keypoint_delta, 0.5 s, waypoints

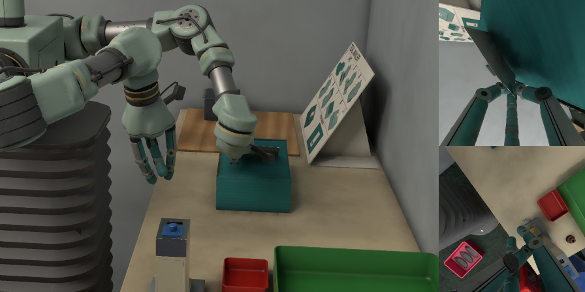R -98 493 1246, 15 96 24, 39 16 -91, 30, tips 0 34 130, 12 13 155, -16 8 155. L 56 586 1639, 3 50 87, -2 87 -50, 0, tips 0 7 145, 4 -4 145, -6 -3 145. Base. Camera 707, 1 34 94, 100 -3 0

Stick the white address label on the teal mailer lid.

R500500501498499503502500495t500501499i501501501m500499500 L500511494500490507500480508t500504500i502499500m497498500 B500500500
